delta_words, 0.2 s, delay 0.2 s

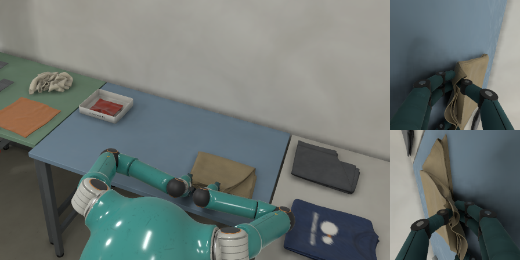R 204 1264 1252, 33 61 72, -27 79 -55, 0, tips 0 -8 145, 12 7 147, -12 7 147. L 89 1265 1294, 26 63 74, 19 -78 60, 0, tips 0 8 146, 12 -7 147, -12 -8 147. Base. Camera 2093, 5 60 80, 100 -9 0

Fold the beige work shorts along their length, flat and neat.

R right 2 up 6 away 3 tipaway 0 open 17t500490500i500510500m500511500 L right 1 up 4 away 2 cw 1 tipright 1 open 16t500511500i500490500m500490500 B500500500
